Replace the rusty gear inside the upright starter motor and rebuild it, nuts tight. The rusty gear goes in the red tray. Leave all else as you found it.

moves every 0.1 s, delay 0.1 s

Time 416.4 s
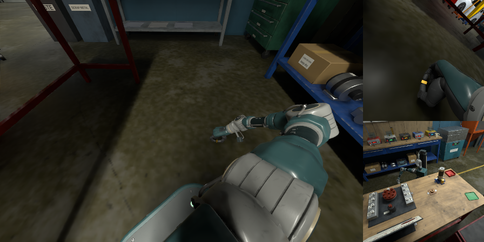C550 R559684350499600498402500518003t517533606i518558608m506544568r490541560l478541554e598571304 E462550

R497502499523500496500e507491493
R497503498522499496500
R499502497521499496500
R502501497523500496500
R503500498527500495500
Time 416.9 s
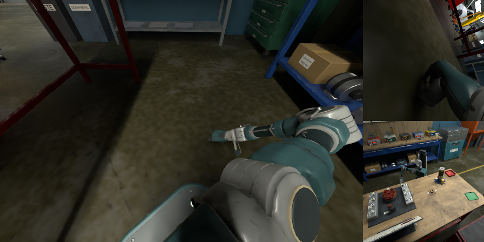C550 R558684351506594535402500518003t517533606i518558608m506544568r490541560l478541554e603568298 E462550

R503500499529500495500
R502500499528500495500t501501499
R502502499524500496500t501502498m500501499
R501505498517500497500t501503498i501495498r500501499l500500499
R501505499510500498500t500502499i501496499
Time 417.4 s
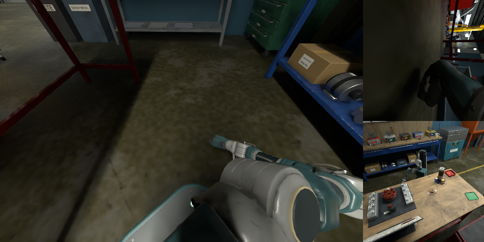C550 R559683353513569571402500518003t518533606i518558608m506544567r490541560l478541554e607593263 E462550

R500503499505500499500
Rm500499501r500500501l501500501
hold
hold
R500503500501500500500
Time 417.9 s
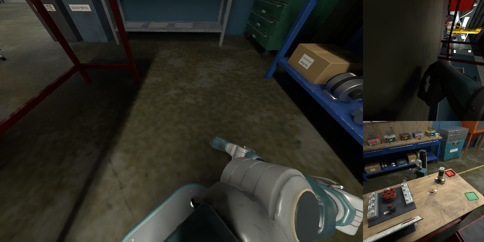C550 R559684352514564576402500518002t519533606i519557609m506544567r490542560l479541554e603600256 E462550

R500506500502500499500
R500507500502500499500
R500505500
R500504500501500500500
R500504500
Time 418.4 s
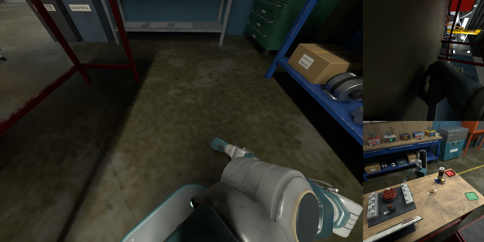C550 R559687353514562577402500518002t518533606i519557609m506543568r490542560l479541554e601603254 E462550

hold
hold
Rt500502499i500496498
Rt500503499i500495498m500501499r500500499
Rt501503499l500500499
